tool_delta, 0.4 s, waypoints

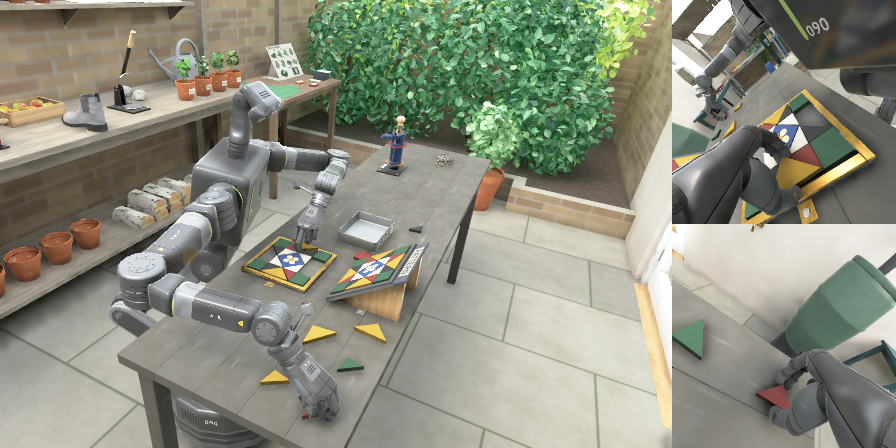R 17 807 646, 0 100 1, 87 0 -49, 31, tips 15 24 124, 24 69 125, 7 69 125, -10 40 66, -21 39 59. L -52 790 1270, -5 99 -10, 42 11 90, 40, tips 16 -19 125, 25 -74 126, 6 -73 126, -10 -43 56, -22 -42 51. Base. Camera 823, 4 48 87, 100 -7 0

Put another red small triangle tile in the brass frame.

R501500501500500500492t500501499i500496500m500494500r500500500l500500500 L470532468493498489509t498505500i499496500m500494500r500502506l500501504 B500500500
